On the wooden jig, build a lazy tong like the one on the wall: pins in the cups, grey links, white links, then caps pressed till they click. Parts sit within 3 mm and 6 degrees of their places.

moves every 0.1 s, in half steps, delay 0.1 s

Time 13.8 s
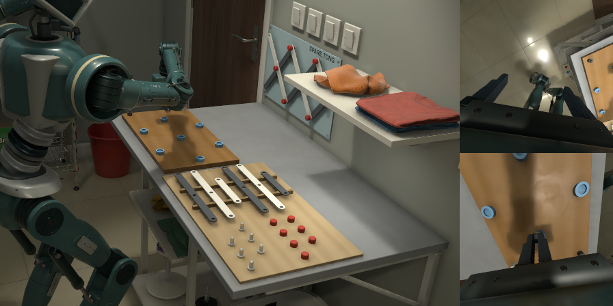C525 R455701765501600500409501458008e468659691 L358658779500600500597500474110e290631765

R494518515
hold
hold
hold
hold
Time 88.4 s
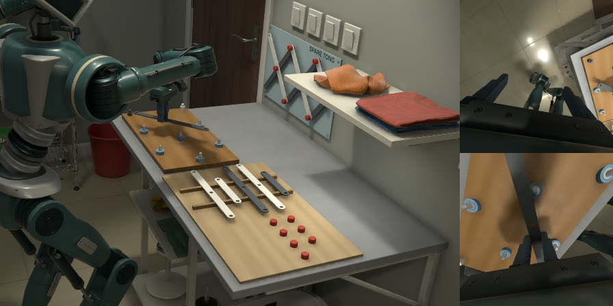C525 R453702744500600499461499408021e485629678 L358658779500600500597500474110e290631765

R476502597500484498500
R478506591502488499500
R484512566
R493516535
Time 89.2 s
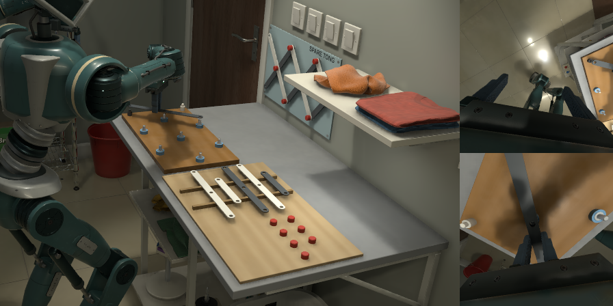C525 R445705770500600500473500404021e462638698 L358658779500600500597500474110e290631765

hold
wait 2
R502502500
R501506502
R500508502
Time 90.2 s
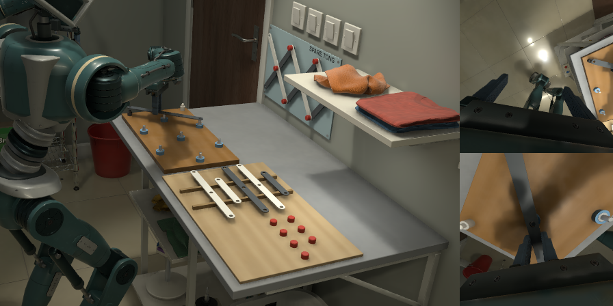C525 R446707771500600500473500404021e461639698 L358658779500600500597500474110e290631765

R500510500e498498501
R500510500
R498510500
R500512500
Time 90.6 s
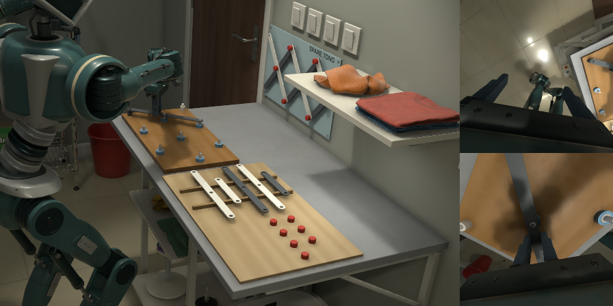C525 R446709771500600500474500404021e461639698 L358658778500600500597500474110e290630765

R500510500
R500508500
hold
hold
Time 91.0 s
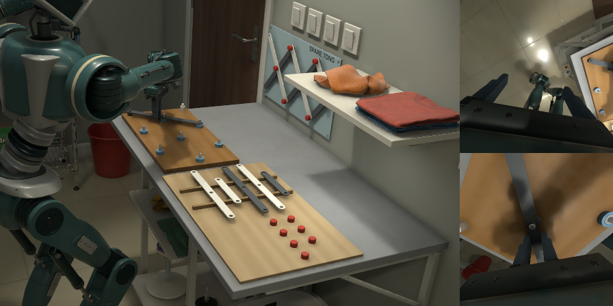C525 R446711771500600500473500404021e461641699 L358658778500600500597500474110e290630765

R500500500500500500511
hold
hold
hold
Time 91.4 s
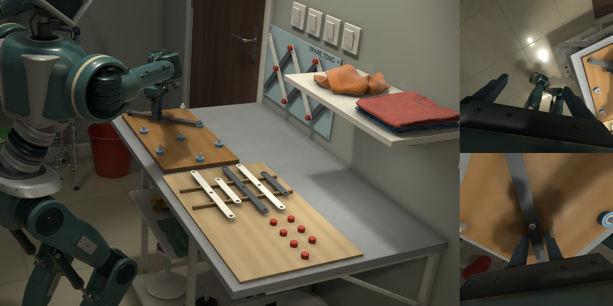C525 R446711771500600500473500404032e461641698 L358658778500600500597500474110e290630765

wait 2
R503474497500500500505
R509450488
R526452459500508500500
R544468428500514500500e583460438
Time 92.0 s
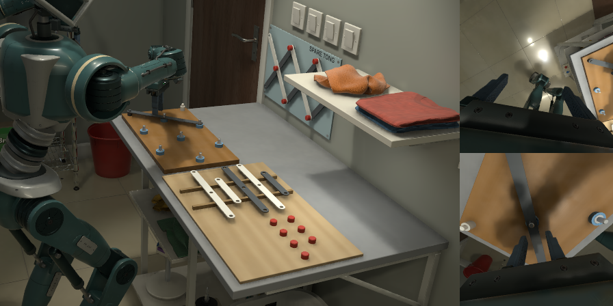C525 R447704768500600500473500404037e463638697 L358658779500600500597500474110e290630765

R554484412500518500500e586464428
R555494409500520500500e579474423
R553500410500520500500e569482420
R555502409498520501500e561486418
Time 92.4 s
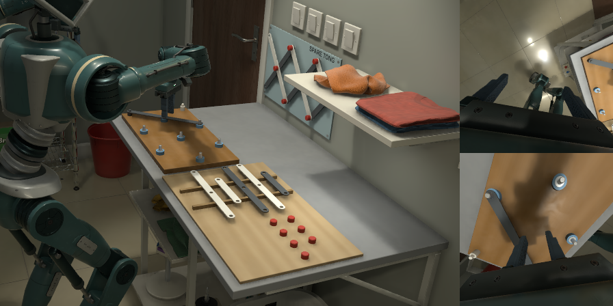C525 R459701750501600501460501409037e481630682 L358658779500600500597500474110e290631765

R555500410498520501500e553490416
R555500410498520500500e546488414
R555502409498520500500
R555500410500520500500
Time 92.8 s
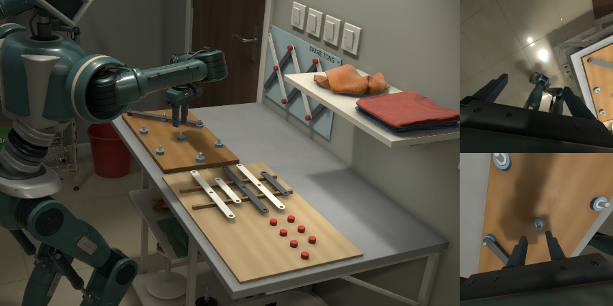C525 R471701730501600501446501416037e494627663 L358658779500600500597500474110e290631765

R555500410500520500500
R554500412498520501500
R554502412498520501500e514498402
R555502410498520500500
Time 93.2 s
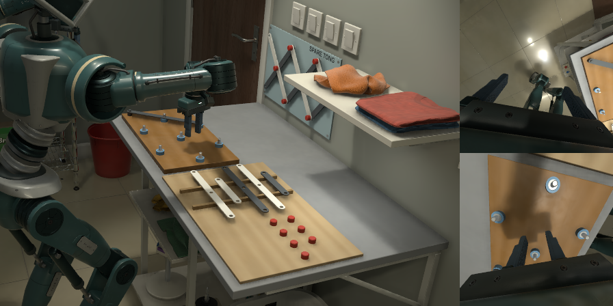C525 R484701710500600500434501425037e501627642 L358658779500600500597500474110e290631765

R554498412500518500500
R554500412500518500500
R554500412498520500500
R555500410498520500500
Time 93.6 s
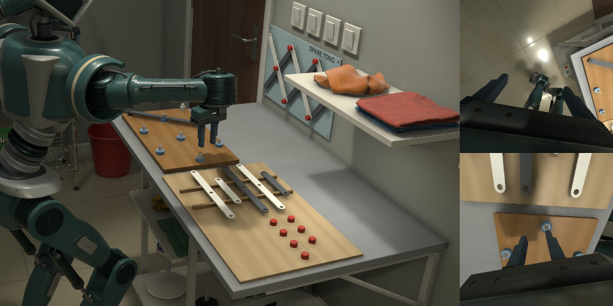C525 R496701690500600501423501436037e501629619 L358658778500600500597500474110e290631765

R557500411498520500500
R556500413500520500500
R556500413500520500500
R554502414498518500500
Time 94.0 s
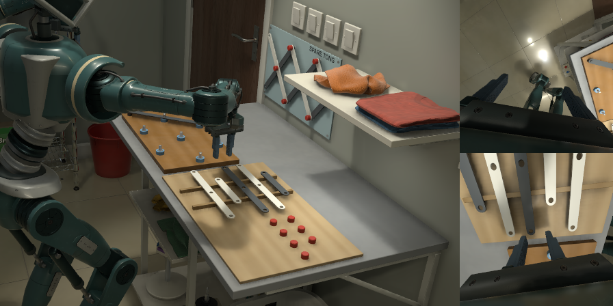C525 R509701670500600501414501449037e496634599 L358658778500600500597500474110e290631765

R553506416498516500500
R548514423500512500500
R533524448
R516528477
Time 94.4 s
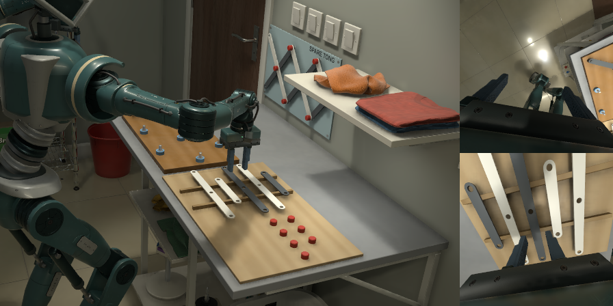C525 R520703653500600501409500458037e489639586 L358658778500600500597500474110e290631765

R504520493
hold
hold
R500500500
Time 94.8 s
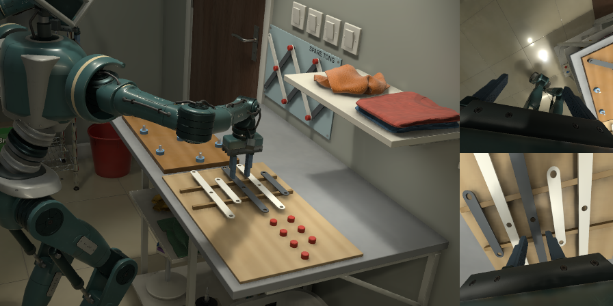C525 R521707651500600500409500458037e488639584 L358658779500600500597500474110e290631765

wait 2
R500516500
R502530500
R502532500
R500526500
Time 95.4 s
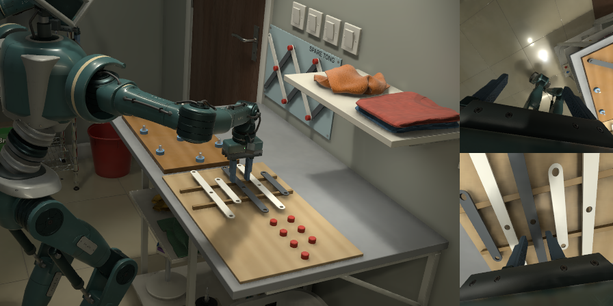C525 R521711651500600500409500458037e488639585 L358658778500600500597500474110e290631765

R500514500
R500504500
hold
hold
R500500500500502500463
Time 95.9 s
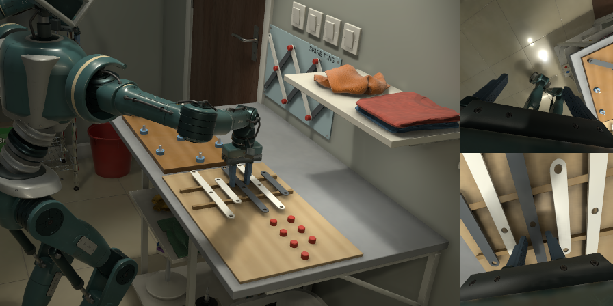C525 R521714651500600500409500458037e489640586 L358658778500600500597500474110e290631765

hold
hold
hold
hold
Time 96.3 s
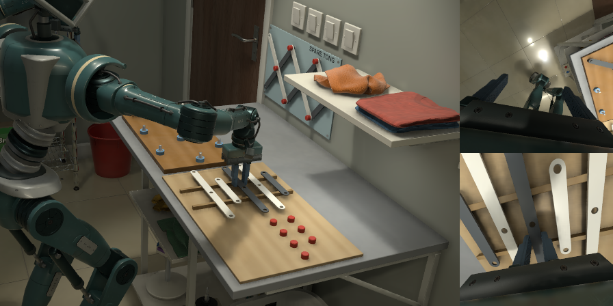C525 R521714651500600500409500459021e489640586 L358658778500600500597500474110e290631765

hold
R500470502500498500500
R493444511500496500500
R473444537498486500500
R453458565498476500500e522480534
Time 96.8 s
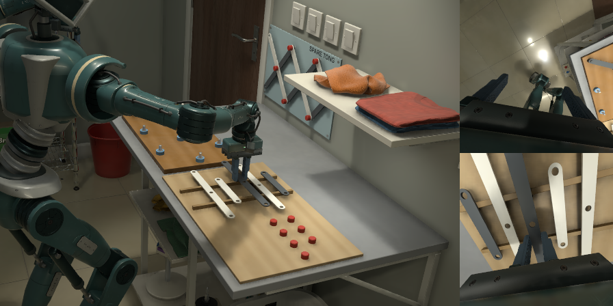C525 R521707652500600500410500457021e488639585 L358658778500600500597500474110e290631765

R443474583500472500500e531472551 Le499494498
R440492586500470500500e534472564
R440500586500470500500e534478572
R437498588502472500500e530474579
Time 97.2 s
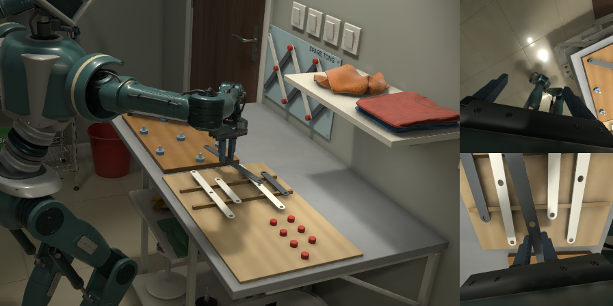C525 R509702668501600499420501440021e495634596 L358658778500600500597500474110e290630764

R435500587502472500500e527474585
R440500586500472500500
R440500586500472502500
R439500588502472500500
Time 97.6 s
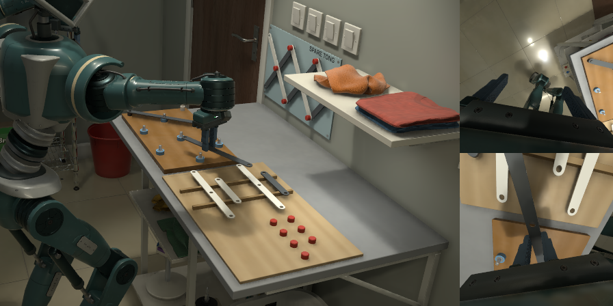C525 R495702688501600500435500424021e500629615 L358658778500600500597500474110e290630764

R439500588502472500500
R440500586500472500500e495488604
R439498588500470500500e487488604
R440498586502472500500e480494598
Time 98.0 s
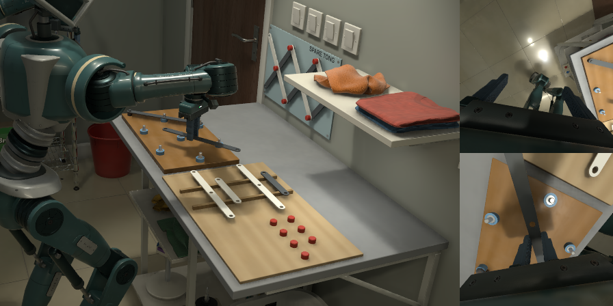C525 R481702708501600500454500411021e501627638 L358658778500600500597500474110e290630764

R440502586502474500500
R446504579502478500500
R460512556500488500500
R477516534
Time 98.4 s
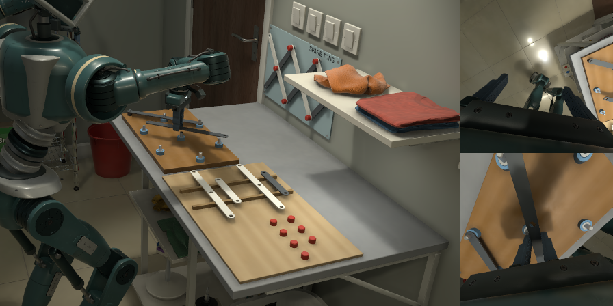C525 R467702726500600500472500404021e496627660 L358658779500600500597500474110e290630764

R492512515
hold
R500500498
hold
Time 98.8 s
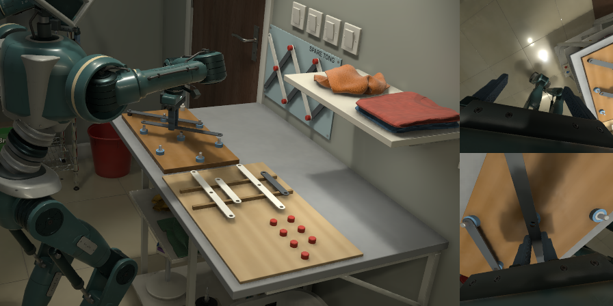C525 R464704731500600500474500404021e493629665 L358658778500600500597500474110e290630764

hold
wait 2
R500502500
R500506500
R500508500
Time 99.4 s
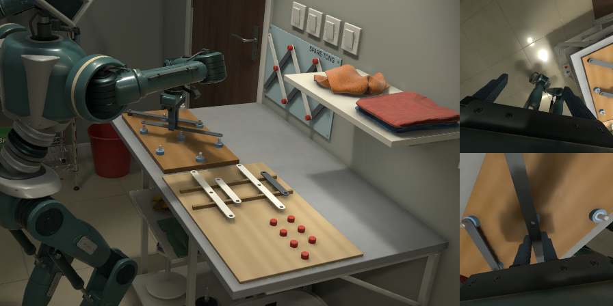C525 R464705731501600500473500404021e493629665 L358658778500600500597500474110e290630764

R500506500
R500506500
R500506500
R500506500
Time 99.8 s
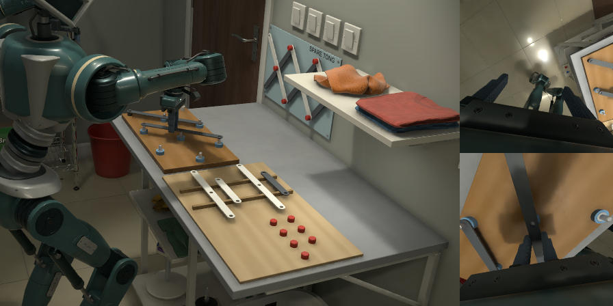C525 R464707731500600500473500404021e493630665 L358658779500600500597500474110e290630764

R500506500
R500506500
R500508500
R500510500
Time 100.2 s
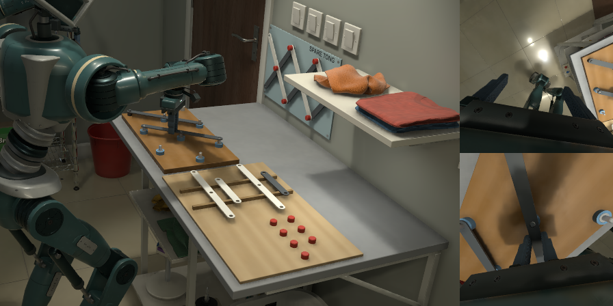C525 R464708731501600500474500404021e493631665 L358658779500600500597500474110e290630764

R500510500
R500510500
R500510500
R500508500
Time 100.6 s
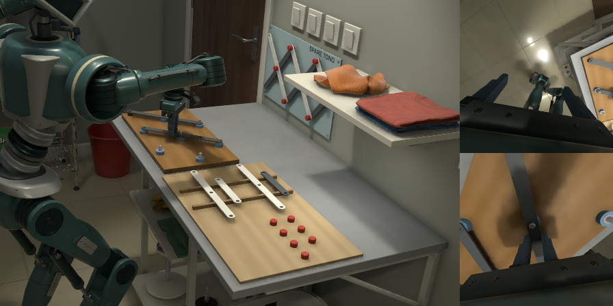C525 R464710731500600500473500404021e493632665 L358658779500600500597500474110e290630764

hold
hold
R500500500500498500511
hold
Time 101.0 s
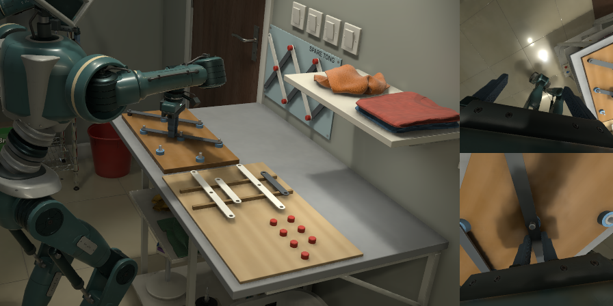C525 R464711731500600500474500404022e493633666 L358658778500600500597500474110e290630764

hold
hold
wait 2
R505474497500500498505
R511448490500502500500e504464483
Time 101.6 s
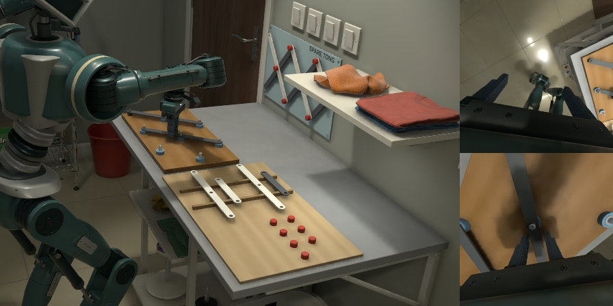C525 R464711731500600500474500403032e493633665 L358658779500600500597500474110e290630764

R535450465500510500500
R560468441500518500500
R573486427500522500500
R575496428500524500500
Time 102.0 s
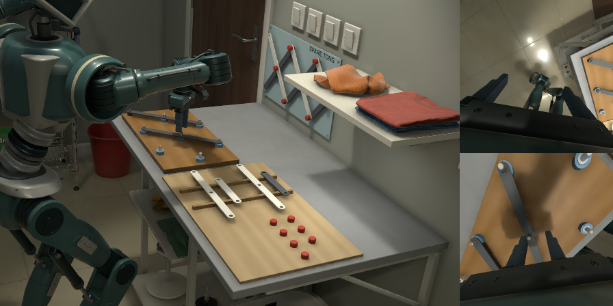C525 R474701721501600501465501406037e497627655 L358658778500600500597500474110e290630764

R575500428500524500500
R576500426498524500500e510502416
R576500426498524501500e504498417
R575500428500524500500
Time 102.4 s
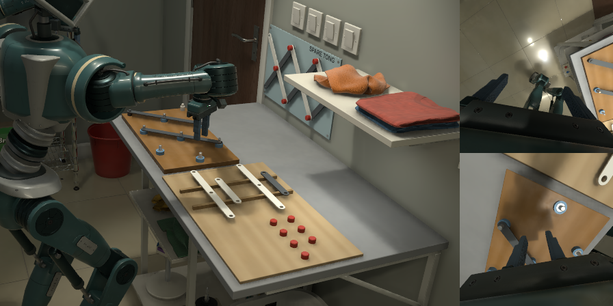C525 R491701705501600500448501414037e501627635 L358658778500600500597500474110e290630764

R575500428500522500500
R575500428498522500500
R577500428498524500500
R577500428500524500500
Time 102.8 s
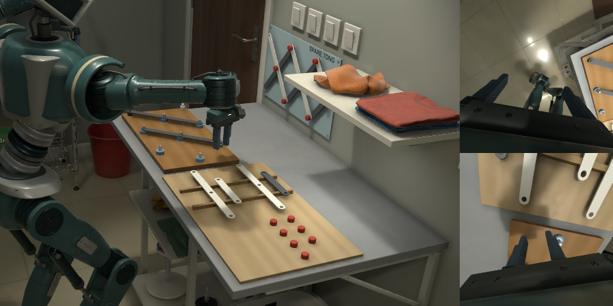C525 R508701689500600500434500425037e501630617 L358658778500600500597500474110e290630764

R577500428500524498500e485506443
R576500426499522498500e485504451
R575500428498522500500e488508464
R577502428500524500500e489512469
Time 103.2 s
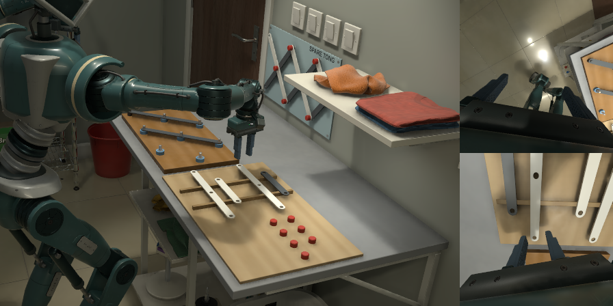C525 R526701672501600500421501438037e498632605 L358658779500600500597500474110e290630764

R577500428500524500500e490506475
R576500426500522500500
R572506431500520498500
R567514436499516498500
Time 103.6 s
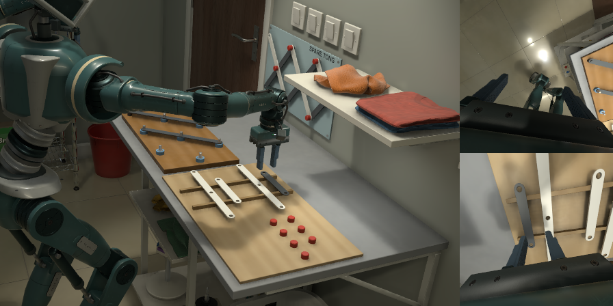C525 R543701656500600501412500453037e496634599 L358658778500600500597500474110e290630764

R545524458498508500500
R523530481
R508520494
hold
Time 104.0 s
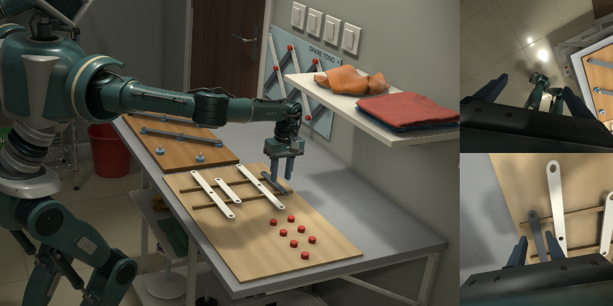C525 R551706648500600500409500458037e496635599 L358658779500600500597500474110e290630764

hold
hold
hold
R498516500500502500500
R498530500
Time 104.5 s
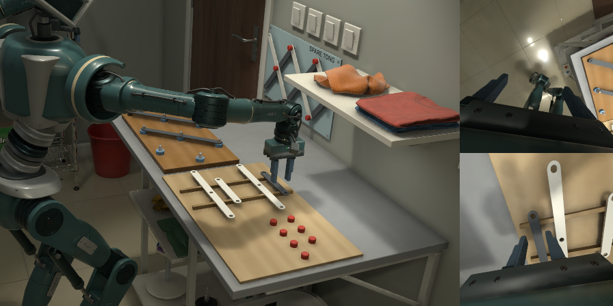C525 R551707648500600500409500458037e496636599 L358658779500600500597500474110e290630764

R500532500
R500526500
R500514500
hold
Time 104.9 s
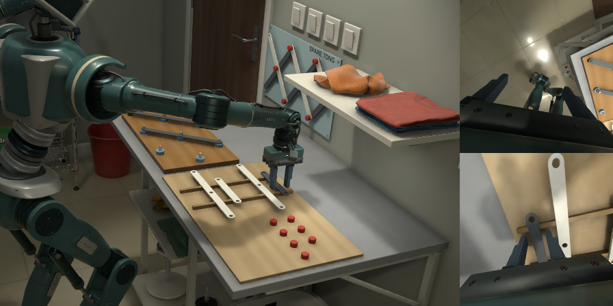C525 R551713648500600500409500458037e497637600 L358658779500600500597500474110e290630764

hold
R500500500500500500463
hold
hold
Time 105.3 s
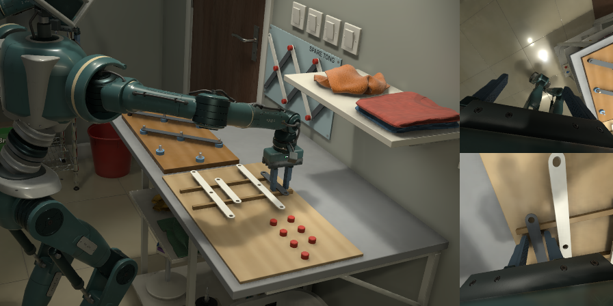C525 R551714648500600500409500458028e497637600 L358658778500600500597500474110e290630764

hold
hold
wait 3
R498472501500498500500
R490448506500494500500
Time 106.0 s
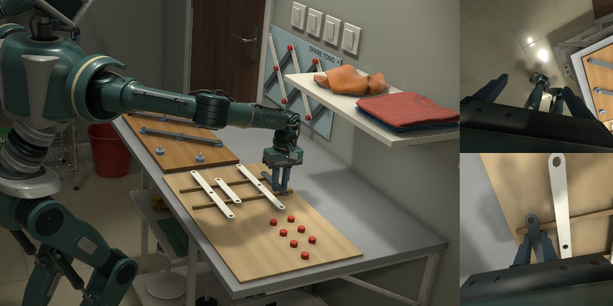C525 R551714648500600500409500458021e497637600 L358658778500600500597500474110e290630764

R464444522500484500500
R437456540500472500500
R420474550500468500500
R412490555500468500500e496494493
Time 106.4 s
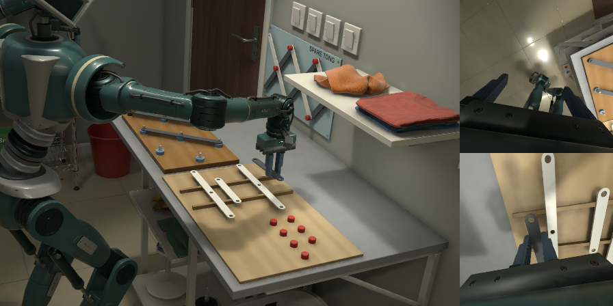C525 R543703653501600500415501448021e495636596 L358658778500600500597500474110e290630764

R412500555500468502500e501488504
R412500555501468502500
R411500554501468502500
R411500554500468502500
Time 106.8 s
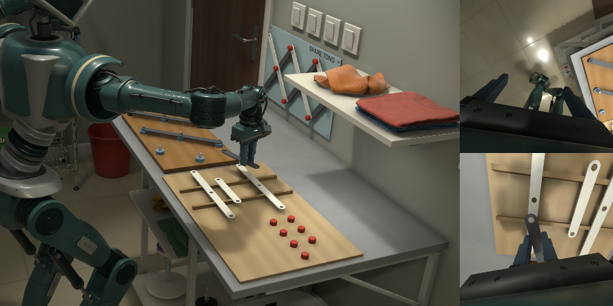C525 R524701665501600500430501428021e495634596 L358658779500600500597500474110e290630764

R412500555500468500500
R412500555500466500500
R413500553500468502500e517484549
R413500553501470502500e515480555
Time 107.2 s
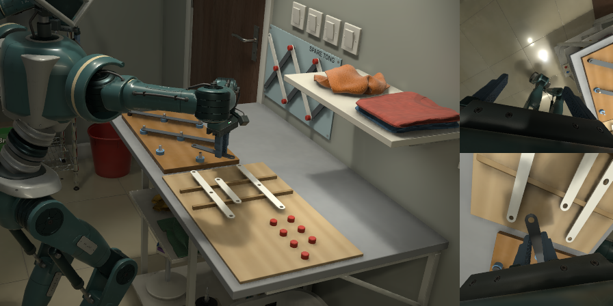C525 R504701677502600500451501413021e498633603 L358658778500600500597500474110e290630764

R415502551502470500500
R422506549500474500500
R444512534500486502500
R469516519
